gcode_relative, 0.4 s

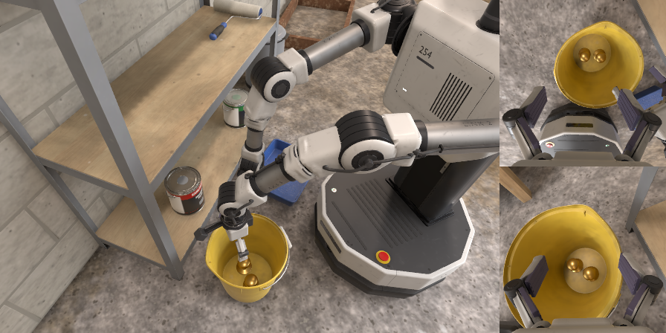R 618 -129 326, 54 48 -69, 47 -85 -23, 96. L 645 -2 441, 0 0 -100, 0 -100 0, 96. Camera 771 394 1261, -25 -60 -76, -92 39 0

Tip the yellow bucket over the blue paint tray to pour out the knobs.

T1 G91 G1 X0.1 Y0.2 Z-3.6
T2 G91 G1 X0.2 Y0.5 Z-4.6
